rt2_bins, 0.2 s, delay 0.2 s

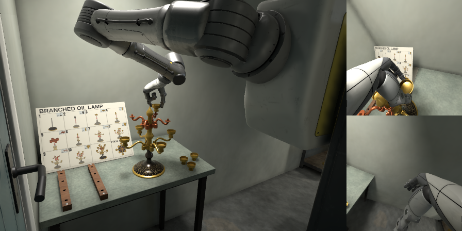R 564 -321 468, 2 8 -100, 99 -13 1, 104, tips 9 -10 133, 25 112 135, 7 113 135, -11 113 131. L 665 145 301, 19 -23 -95, -65 -76 5, 24, tips 14 -22 134, 17 -76 136, 7 -49 67, -11 -47 60. Base. Camera -258 509 543, 86 -43 -28, -43 -90 5

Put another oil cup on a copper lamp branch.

0 128 128 128 128 128 128 0 128 128 128 128 128 128 128 128 128 128 128 128 128 128 125 128 128 128 234 128 128 128 128 128 128 128 128 128 128 128 128 128 128 128
